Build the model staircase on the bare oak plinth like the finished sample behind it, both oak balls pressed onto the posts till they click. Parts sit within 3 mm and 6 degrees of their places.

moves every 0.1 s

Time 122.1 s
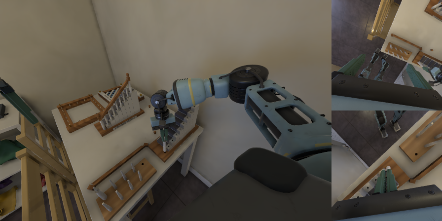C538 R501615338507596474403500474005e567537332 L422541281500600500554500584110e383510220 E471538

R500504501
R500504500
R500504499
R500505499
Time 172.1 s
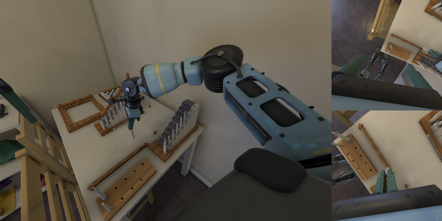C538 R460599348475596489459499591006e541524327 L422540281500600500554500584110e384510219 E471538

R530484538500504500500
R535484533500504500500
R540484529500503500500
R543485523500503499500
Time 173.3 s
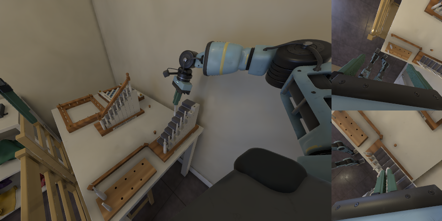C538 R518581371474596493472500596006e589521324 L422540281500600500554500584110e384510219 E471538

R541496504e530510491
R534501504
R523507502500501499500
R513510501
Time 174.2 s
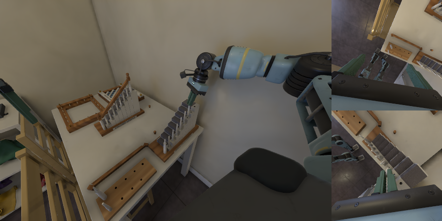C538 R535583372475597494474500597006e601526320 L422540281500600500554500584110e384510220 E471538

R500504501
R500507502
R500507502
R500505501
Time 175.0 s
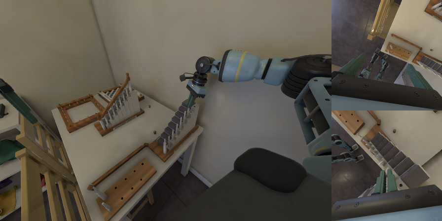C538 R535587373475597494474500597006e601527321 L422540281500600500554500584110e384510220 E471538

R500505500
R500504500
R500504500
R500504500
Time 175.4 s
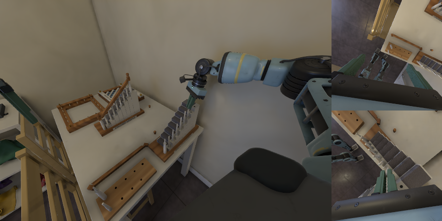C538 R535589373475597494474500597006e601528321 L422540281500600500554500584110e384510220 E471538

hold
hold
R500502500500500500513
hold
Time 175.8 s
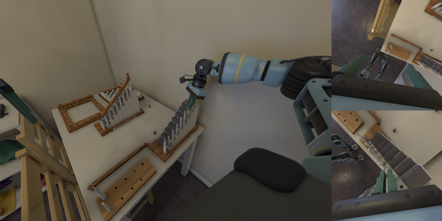C538 R535590373475597494474500597014e601528321 L422540281500600500554500584110e384510220 E471538

hold
hold
R500491500
R500476500
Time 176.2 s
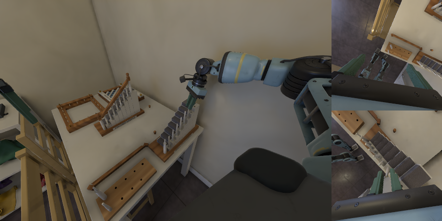C538 R535587373475597494474500597019e601528321 L422540281500600500554500584110e384510219 E471538

R496465495500500501500
R488461487499500501500
R479469476499500502500e499485496
R471483467e498487497
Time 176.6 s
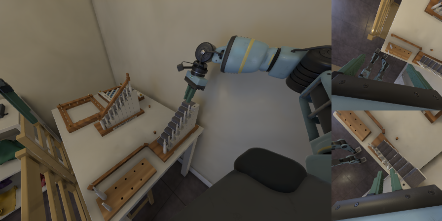C538 R528573365473596493474500597019e601523319 L422540281500600500554500584110e384510220 E471538

R475494471499500502500e499498500
R487499486e500509503
Re502516504
Re502517504
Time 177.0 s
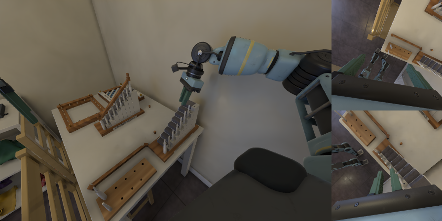C538 R523572360471595492475500597019e601525320 L422541281500600500554500584110e383510220 E471538

R500500500e501517504
Re501518504
Re500517504
Re499516503 Le500500500
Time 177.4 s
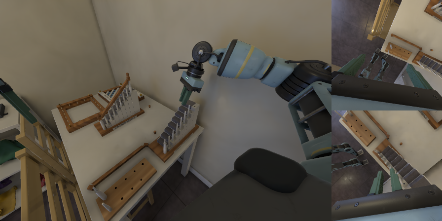C538 R523572359471596492474500597019e601532321 L422540281500600500554500584110e384510219 E471538

Re497516504
Re498516503
R499502500e496517504
Re497517503
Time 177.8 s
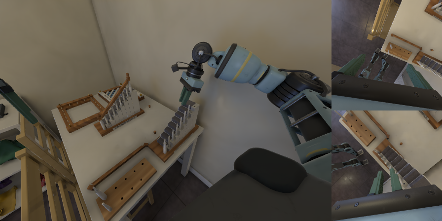C538 R523572359472596492474500597019e600539323 L422540281500600500554500584110e384510220 E471538

Re496517503
R500500500e495516503
Re496515502
Re495516502
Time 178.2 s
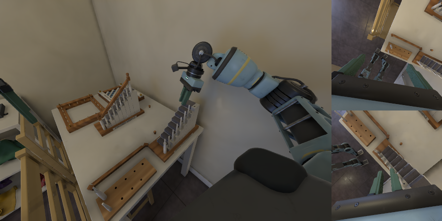C538 R523572359472596492475500597019e598546324 L422540281500600500554500584110e384510220 E471538

Re494517502
Re493518502
Re491519502
Re490519502
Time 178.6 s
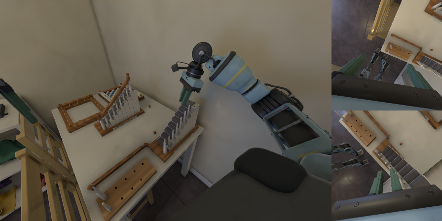C538 R523572360472596492474500597019e595554325 L422540281500600500554500584110e384510220 E471538

R492502491500500501507
R478508475500500502500
R468510464500500503500
R465514460499500503500
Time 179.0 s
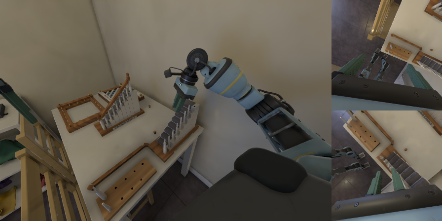C538 R513576348469595492475500597026e592560326 L422540281500600500554500584110e384510220 E471538

R466516461499500503500
R467516462499499503500
R467516462499499503500
R466515461499500504500
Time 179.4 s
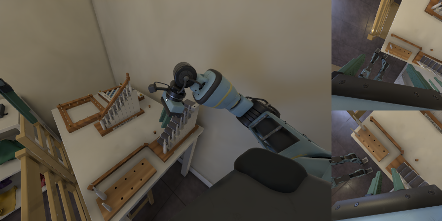C538 R497583331465593491474500597026e586565327 L422540281500600500554500584110e384510220 E471538

R471513466499500503500
R479510475499500502500
R483507481499499502500e483517498
R484507483499499502500e468543489
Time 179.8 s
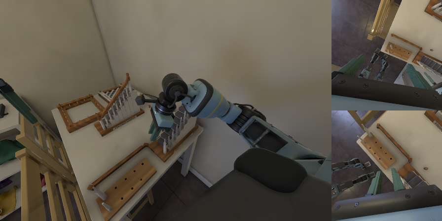C538 R488587321462592490473500596026e578572327 L422540281500600500554500584110e383510220 E471538

R484507483500500502500e456558480
R479510476499501502500e447561470
R473512469499501503500e444554464
R468515465499500503500e450542463
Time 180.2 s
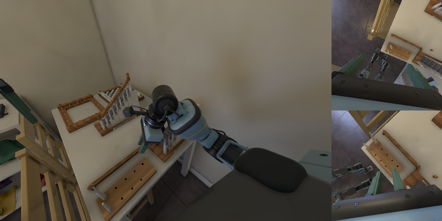C538 R477592309458590488474500597026e556596315 L422540281500600500554500584110e384510220 E471538

R466516464500500503500e459531465
R466516463500500503500e466524466
R467516461499500503500e469521465
R468516461499500503500e472518465
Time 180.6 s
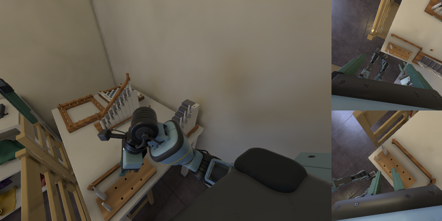C538 R464599295455588487474500596026e539608300 L422540281500600500554500584110e384510220 E471538

R468517463e478515468
R471518468500500502500e485511473
R475519474500500502500e491509479
R482520481499500502500
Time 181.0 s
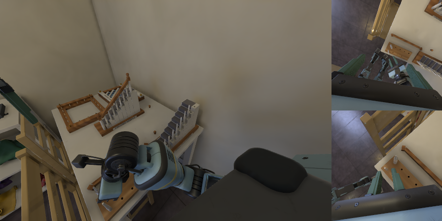C538 R450608280452587487474500596026e532613288 L422540281500600500554500584110e384510220 E471538

R487518488
R493512495
hold
hold
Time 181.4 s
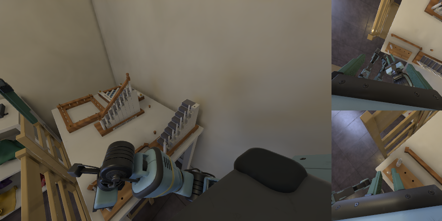C538 R448612278452587487474500597026e532615285 L422540281500600500554500584110e384510220 E471538

hold
R500511499
R498522498
R497527498501499500500
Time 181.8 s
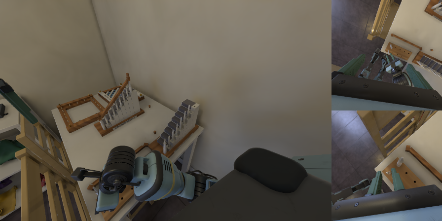C538 R447618277452587487474500596026e535617284 L422540281500600500554500584110e384510220 E471538

R497527499
R498522499
R499515499
R499508500
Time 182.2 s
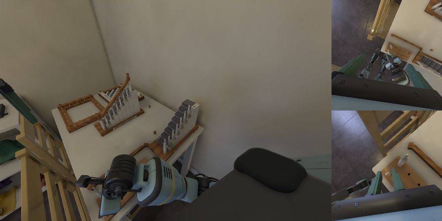C538 R446627277452587487473499596026e538619282 L422540281500600500554500584110e384510220 E471538

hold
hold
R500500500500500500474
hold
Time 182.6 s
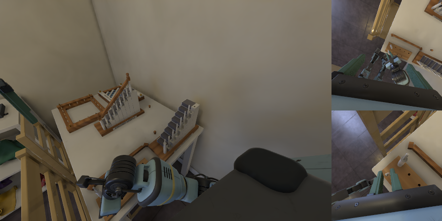C538 R446627277452587487473499596012e539619281 L422540281500600500554500584110e384510220 E471538

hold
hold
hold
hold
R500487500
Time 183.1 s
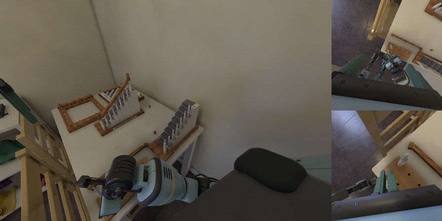C538 R446627277452587487473499596006e539619281 L422540281500600500554500584110e384510220 E471538

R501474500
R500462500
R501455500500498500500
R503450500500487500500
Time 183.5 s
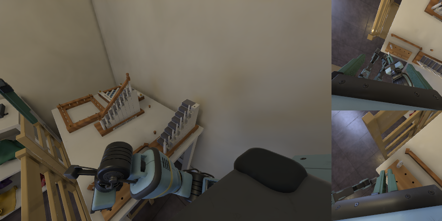C538 R447609277452586485470499595007e531615284 L422540281500600500554500584110e384510220 E471538

R507449499500476500500e478470530
R513452500500469500500e487461544
R520456502500467500500e497456550
R526462503500467499500e506456548
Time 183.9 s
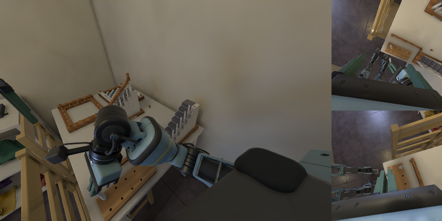C538 R453588277463587466430499572006e525599301 L422540281500600500554500584110e384510220 E471538

R531468505500467499500e513456544
R535474506499466500500e520459539
R537480507499466500500e523462534
R539485509500467499500e525463529
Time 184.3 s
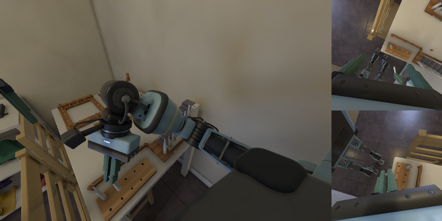C538 R467578279482587453406499535006e533581319 L422540281500600500554500584110e383510220 E471538

R539490510500467499500e525465524
R539493510499467499500e525467520
R540495510499467499500e524468516
R539496510500467499500e522468513
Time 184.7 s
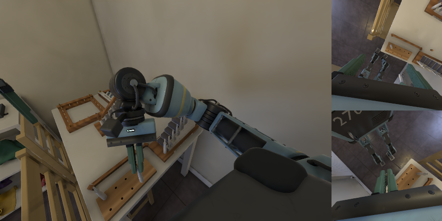C538 R486574284510586451402499479006e544566328 L422540281500600500554500584110e384510220 E471538

R538496511500467500500e520468511
R537497512500467500500e519468509
R536496512500467499500e517468506
R535496514500467499500e518465504
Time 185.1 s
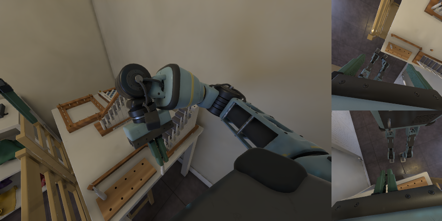C538 R502572288532587462424499435006e552552332 L422540281500600500554500584110e384510220 E471538

R534496516500467500500e520460502
R533496518500467500500e522456500
R531496520500467500500e522456497
R529496522500467499500e521457494
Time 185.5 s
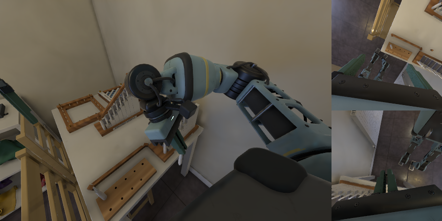C538 R517571296546587482465499406006e562534331 L422540281500600500554500584110e384510220 E471538

R527495524500466499500e522463493
R525495526499466500500e524469491
R522495528499467500500e524473490
R520496530500467500500e526480490
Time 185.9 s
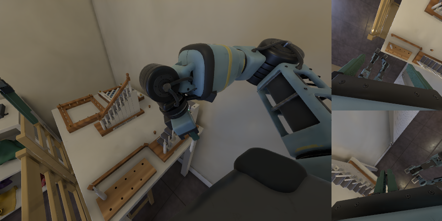C538 R527569308549587507515499401006e572520328 L422541281500600500554500584110e383510220 E471538

R517495532500467500500e528480488
R515496533500467500500e531481486
R512495534500467500500e531484485
R509496535500466500500e532496488
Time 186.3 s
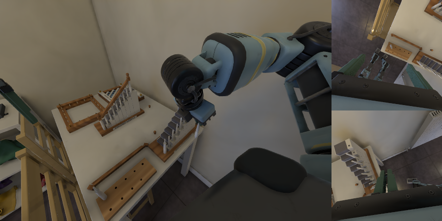C538 R534567323539587530561500421006e585512322 L422540281500600500554500584110e383510220 E471538

R507496536500466500500e534508491
R506496537499467499500
R504496535500469499500
R502498522500481500500
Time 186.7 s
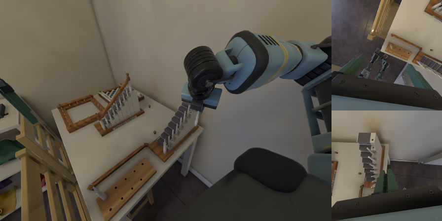C538 R536566337523587544588500453006e600518318 L422541281500600500554500584110e383510220 E471538

R500499507500493500500
hold
hold
hold
hold
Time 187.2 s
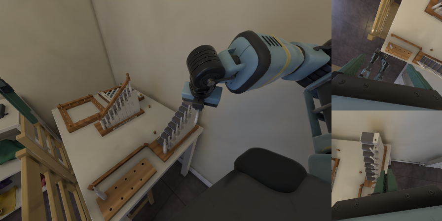C538 R536565339521587545591500459006e602519317 L422541281500600500554500584110e384510220 E471538

R501499516500486500500
R501497532500472500500
R503496539500468500500
R503497540500467500500
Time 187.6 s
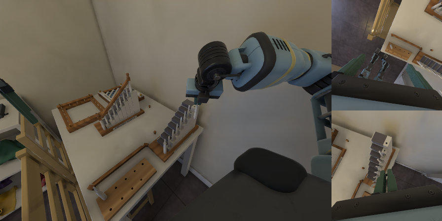C538 R537564350505587549599500490006e610525314 L422541281500600500554500584110e383510220 E471538

R503498541500466500500
R503501542500467500500e518513489
R503506542500467500500
R504511541500468500500
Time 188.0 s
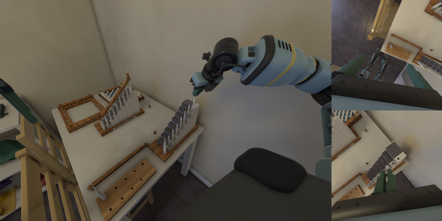C538 R539565368480587546592500539006e617531310 L422540281500600500554500584110e383510220 E471538

R503518533500473500500
R502523522500478500500
R500524512500484500500
R500520505500490500500
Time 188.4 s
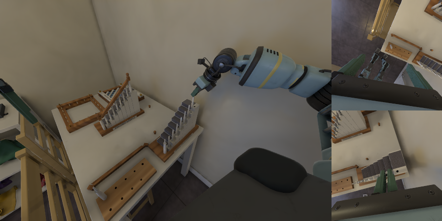C538 R540574379466587537574500567006e618535310 L422540281500600500554500584110e384510220 E471538

R500511501
R500504500500499500500
hold
hold
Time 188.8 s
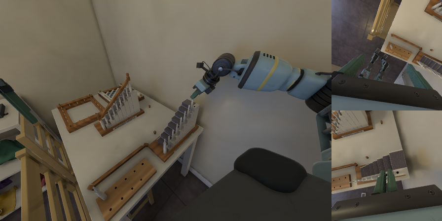C538 R540577380465587536571500570006e618536311 L422540281500600500554500584110e384510220 E471538

R500504499
R501507499
R501507499
R500504500
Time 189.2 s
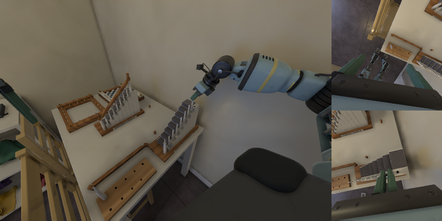C538 R540579379465587536571500570006e618537310 L422540281500600500554500584110e384510220 E471538

R500504500
R500504500
R500505500
R499505500
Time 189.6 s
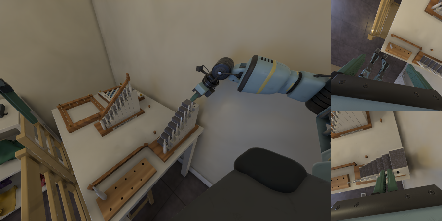C538 R540580379465587536571500570006e618537310 L422540281500600500554500584110e384510220 E471538

R499505500
R500504500
R500503500
R500503499
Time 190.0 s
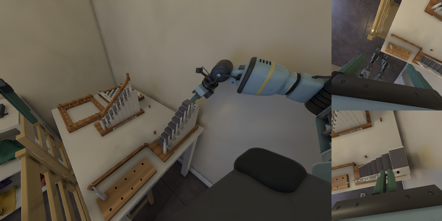C538 R540583379465587536571500570006e618538310 L422540281500600500554500584110e384510220 E471538

R500503500
hold
R500501500
hold
R500501500500499500513
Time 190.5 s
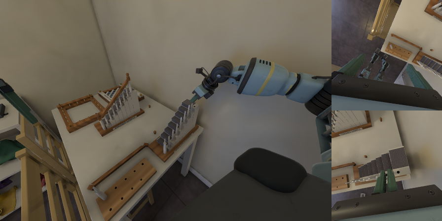C538 R540583379465587536571500570006e618538310 L422540281500600500554500584110e384510220 E471538

hold
R500501500500500500500
hold
R500497500
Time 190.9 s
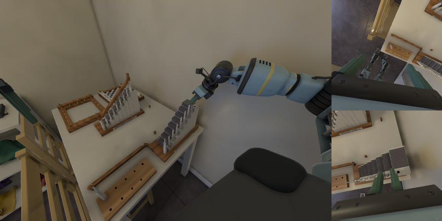C538 R540583379465587536571500571019e618538310 L422540281500600500554500584110e384510220 E471538

R500484500
R499470499e497490500
R492463492e495486502
R484462484499500499500e492485504
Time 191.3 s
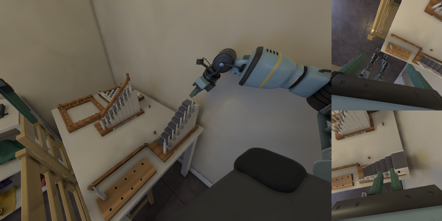C538 R538570377465587535571500571019e617535311 L422540281500600500554500584110e383510220 E471538

R474474475499500498500e488486507
R466489468499500498507e486486508
R463500465498500498500
R463507465498500498500
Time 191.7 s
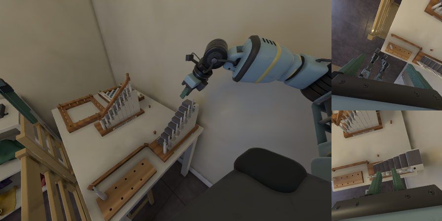C538 R523566363468589533571499571026e612528314 L422540281500600500554500584110e384510220 E471538

R463512465498500498500
R463514465498500499500
R464514465498499499500e473488512
R464514465498499498500e468485512
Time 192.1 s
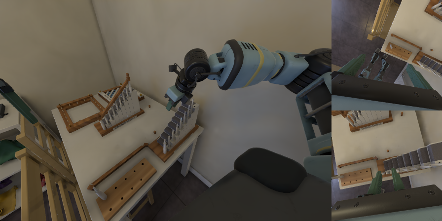C538 R507572348470590531571499571026e601524320 L422540281500600500554500584110e383510220 E471538

R464514465498500498500
R464515465497500498500
R464514465497500498500
R464515465498500498500e455491509
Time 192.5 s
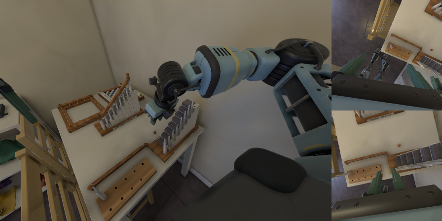C538 R490578332473592527571500571026e583520325 L422540281500600500554500584110e384510220 E471538

R464515465498499498500e453491506
R464514465498499498500
R464514466498500498500
R464514466497500498500
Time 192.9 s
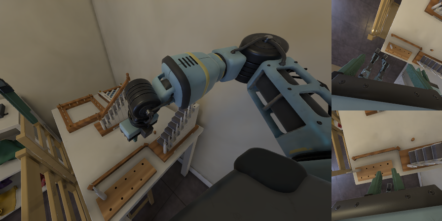C538 R474585317476594524570499571026e561517327 L422540281500600500554500584110e384510220 E471538

R463515465e448502495
R464515465498499499500e449501491
R464514465498499498500
R464515466498500498500
